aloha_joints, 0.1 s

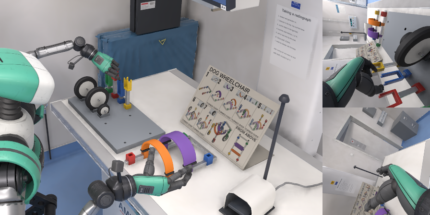R joints 11 47 22 137 -128 48 -64, 510 -249 344, 59 80 11, 80 -56 -21, 96, tips 15 -12 123, 21 106 124, 4 106 125, -13 107 122, -28 104 102. L joints 101 111 -87 92 132 -55 -114, 438 597 180, 66 29 -69, -40 91 0, 28, tips 15 -17 125, 15 -76 126, 6 -44 74, -10 -40 66, -22 -39 59. Torso joints 216. Base. Camera 276 -1116 1066, 19 83 -52, 98 -19 5
[1.760, 1.936, -1.511, 1.600, 2.303, -0.965, -1.982, 0.29, 0.015, -0.017, 0.125, 0.015, -0.076, 0.126, 0.006, -0.044, 0.074, -0.010, -0.040, 0.066, -0.022, -0.039, 0.059, 0.189, 0.826, 0.377, 2.389, -2.229, 0.840, -1.115, 1.00, 0.015, -0.012, 0.123, 0.021, 0.106, 0.124, 0.004, 0.106, 0.125, -0.013, 0.107, 0.122, -0.028, 0.104, 0.102, 0.216, 0.000, 0.000, 0.000]

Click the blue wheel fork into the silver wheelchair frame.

[1.758, 1.929, -1.525, 1.594, 2.305, -0.947, -1.987, 0.28, 0.015, -0.018, 0.125, 0.015, -0.076, 0.126, 0.006, -0.044, 0.074, -0.010, -0.040, 0.067, -0.021, -0.039, 0.059, 0.189, 0.826, 0.376, 2.389, -2.230, 0.840, -1.114, 1.00, 0.015, -0.012, 0.123, 0.021, 0.106, 0.124, 0.004, 0.106, 0.125, -0.013, 0.107, 0.122, -0.028, 0.104, 0.102, 0.216, 0.000, 0.000, 0.000]
